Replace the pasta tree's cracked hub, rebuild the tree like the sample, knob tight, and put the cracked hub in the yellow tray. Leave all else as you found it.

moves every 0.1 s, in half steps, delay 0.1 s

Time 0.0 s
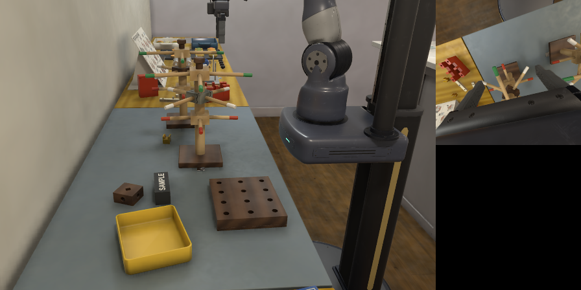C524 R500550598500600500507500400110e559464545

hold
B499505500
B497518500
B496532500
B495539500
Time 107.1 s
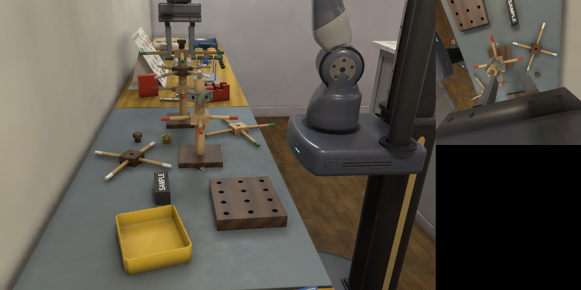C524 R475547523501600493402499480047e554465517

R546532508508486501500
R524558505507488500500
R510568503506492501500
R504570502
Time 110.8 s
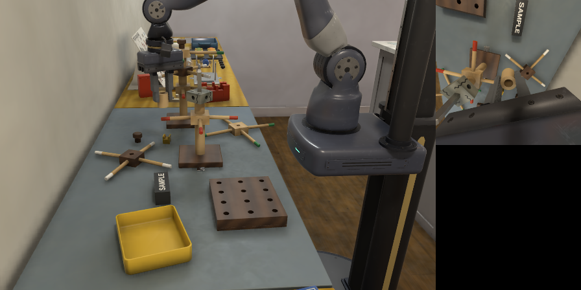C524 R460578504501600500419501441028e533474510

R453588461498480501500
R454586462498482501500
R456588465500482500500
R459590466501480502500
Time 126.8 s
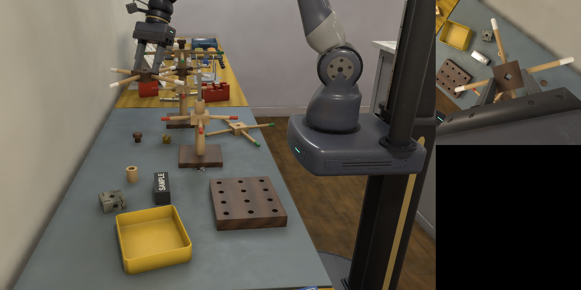C524 R449558519477591465415499553053e536473523

R572424513500510500500
R581436514499510498500
R586446515499508498500
R593462517500508500500
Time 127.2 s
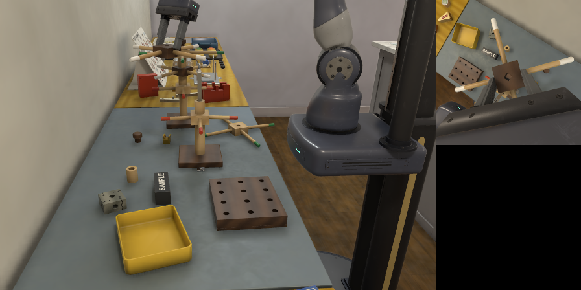C524 R466543522475591466420500560053e556465520

R595482516500508500500
R575510513500508500500
R550532510502506499500
R524540505500504497500
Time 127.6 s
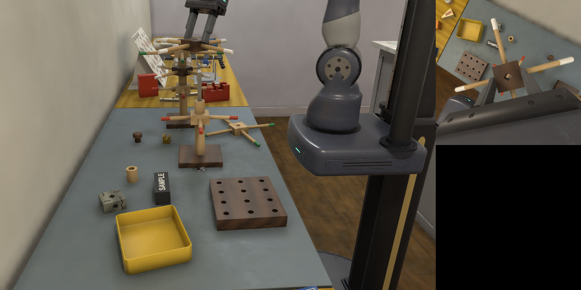C524 R484541524472590468424499565053e574462515

R507536502
R501522502
hold
hold
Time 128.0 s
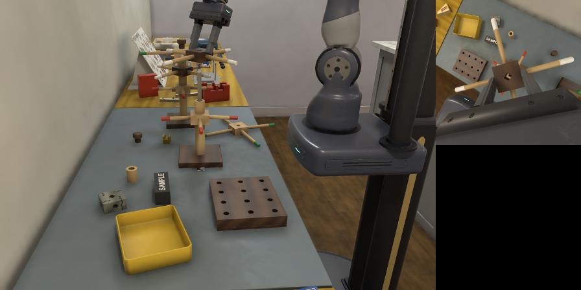C524 R486547524473591468424500566053e574462515

hold
R500500500
R500502500
R500510500
R500518500
R500520500
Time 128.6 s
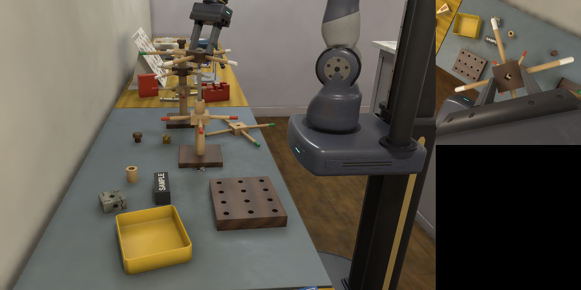C524 R486548524473591468424500566053e574462516

R500520500
R501522502
R503524500
R501530502
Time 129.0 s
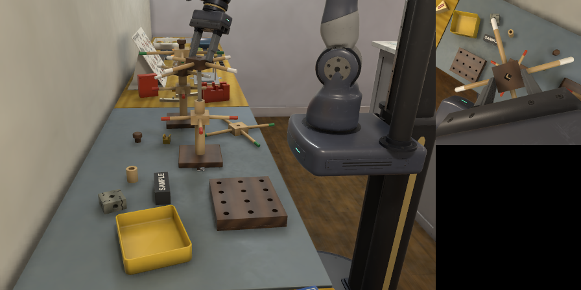C524 R486553524473591468424500565053e572462516

R500538500
R503546500
R503548500
R503550500
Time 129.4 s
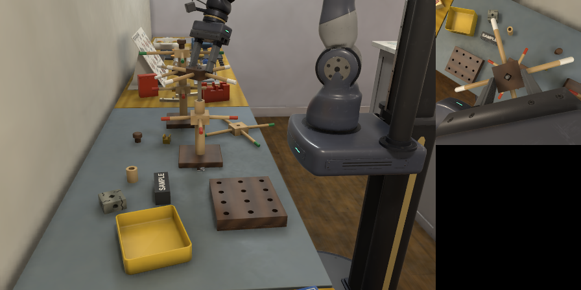C524 R485561524472591468424500566053e568462518

R503548500
R503546500
R503542500
R503532500
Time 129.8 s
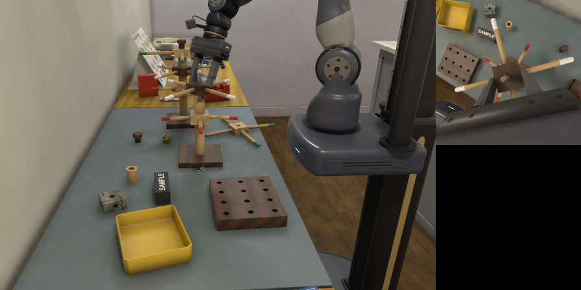C524 R485572524472591468424500566053e561464520

R503522500
R503512500
hold
hold
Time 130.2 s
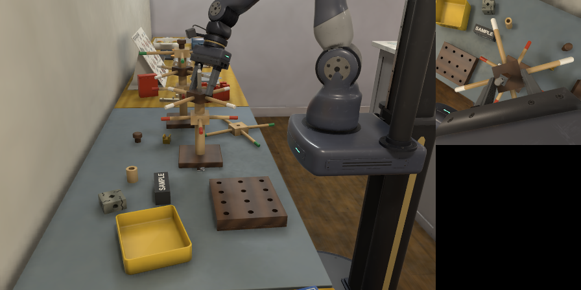C524 R485577524472591468425500566053e558465522

R503500500
R503498500502498499518
hold
R500498500500500500500
R500498500
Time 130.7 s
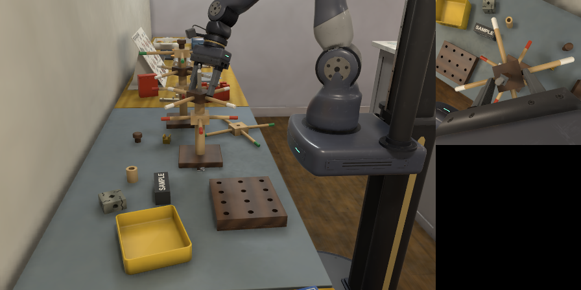C524 R486577524473591468424500565066e558465522

hold
hold
R500476500
R500452500
R500438500
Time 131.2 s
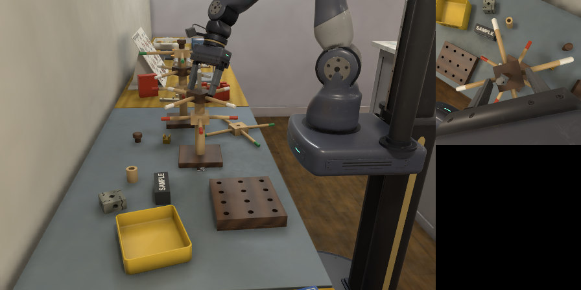C524 R485575524473591468424500565071e559464521

R500434500
R501432502
R500432500500500500482
R496436498
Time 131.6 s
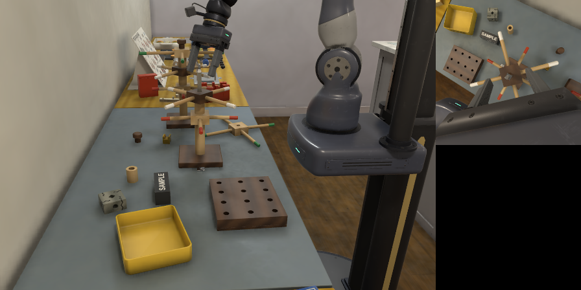C524 R486561524473591468424500565071e568462518

R488446491503500498500
R467464473506500495500
R444486452508498494500
R430512440507498492500
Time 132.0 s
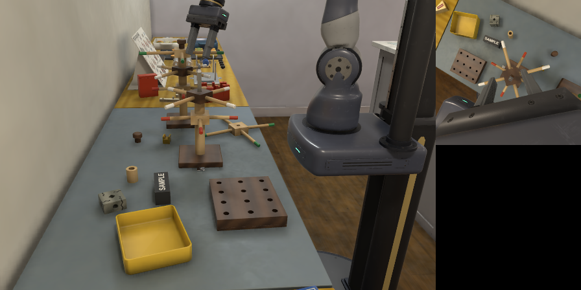C524 R482549522474592471424500565053e571462516

R424530437508500491500
R427544440510500493500
R431554442510500493500
R435562444510500493500
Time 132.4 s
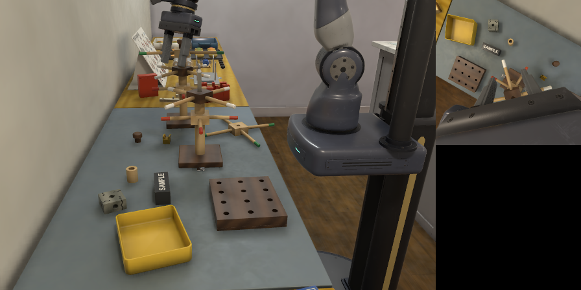C524 R466554509481595477424500565053e554465516

R438568449510500493500
R444576452510498493500
R450582458510498493500
R455588464511500494500
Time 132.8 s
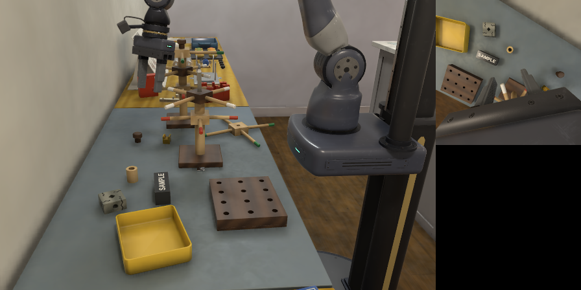C524 R452569498488598485423500564053e534474511

R461592469511500494500
R469596473510500493500
R474600479510500493500
R482602486510500493500
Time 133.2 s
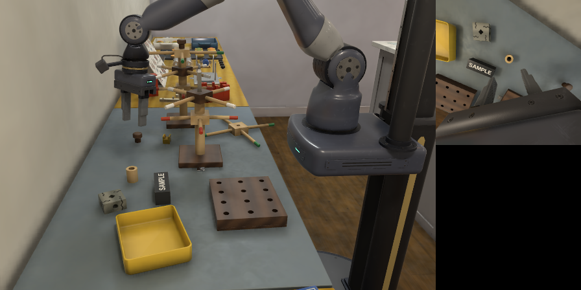C524 R443590491494600493423500564053e517487505

R491600492510500493500
R498582497506500495500
R500560500503500498500
R501530502
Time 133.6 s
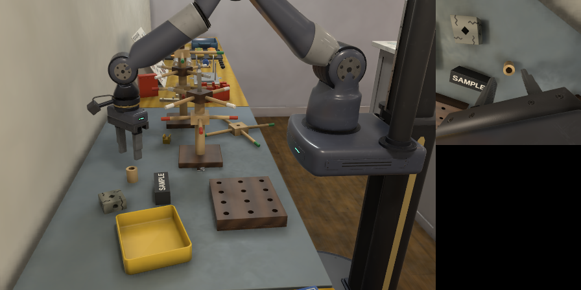C524 R440611488500600499423500564053e506501500

R501508502
hold
hold
R504512502
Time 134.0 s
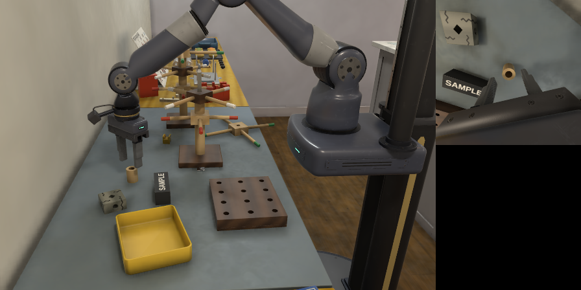C524 R439615488500600500423500564053e504503500

R504526502
R503532500
R501528502
R503526500
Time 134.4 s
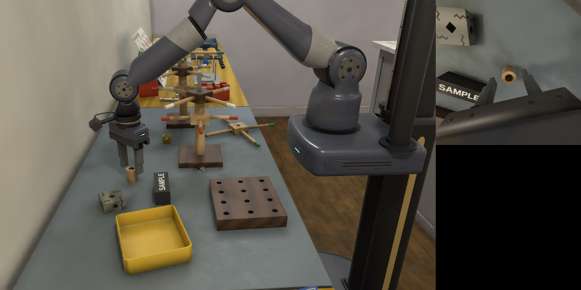C524 R440621488500600500423500564053e502506499

R501522502
R501512502
hold
hold
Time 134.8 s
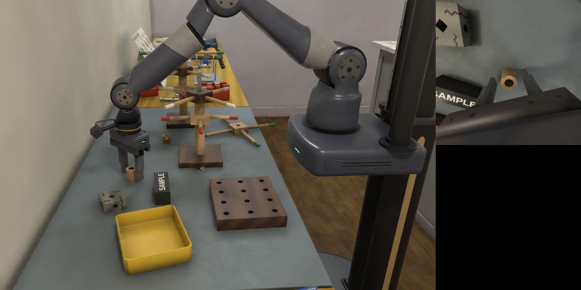C524 R440625488500600500423500564053e501509499

R501498502500500500460
R501498502500500500460
R503498500500500500460
R503498500500500500460
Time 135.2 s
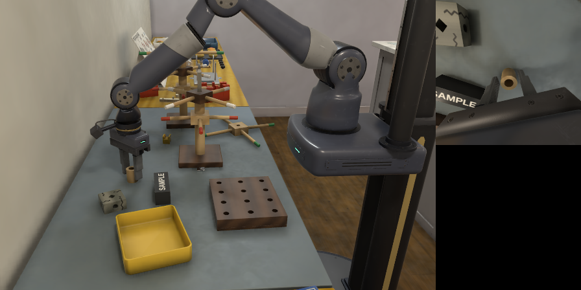C524 R440625489500600500423500564037e501509499

R501498502500500500467
hold
hold
hold
R502476499
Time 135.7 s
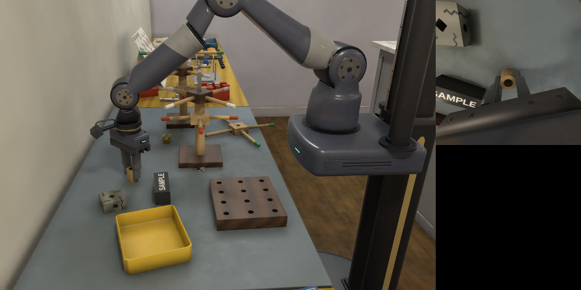C524 R440625489500600500423500564028e501509499

R503452500
R504428502
R504414505
R509404508
